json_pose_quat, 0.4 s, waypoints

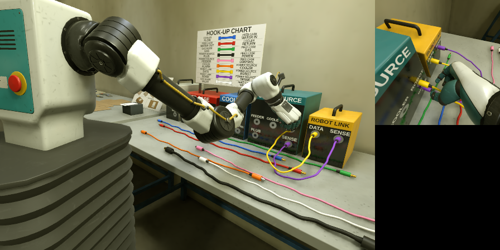R 562 -609 139, 57 -3 -82, -34 -92 -20, 13, tips 15 27 124, 15 67 126, 6 43 74, -10 40 66, -21 39 60. Base. Camera -379 -506 377, 90 32 -28, 35 -94 3
{"arm": {"position": [0.562, -0.609, 0.139], "rotation": [0.046, -0.935, 0.195, -0.294], "gripper": 0.013, "thumb": [0.015, 0.027, 0.124], "index": [0.015, 0.067, 0.126], "middle": [0.006, 0.043, 0.074], "ring": [-0.010, 0.040, 0.066], "little": [-0.021, 0.039, 0.060]}, "base": [0.000, 0.000, 0.000]}

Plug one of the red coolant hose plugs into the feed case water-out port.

{"arm": {"position": [0.498, -0.576, 0.189], "rotation": [0.107, -0.974, -0.026, -0.196], "gripper": 0.012, "index": [0.015, 0.066, 0.126], "middle": [0.007, 0.043, 0.074]}}
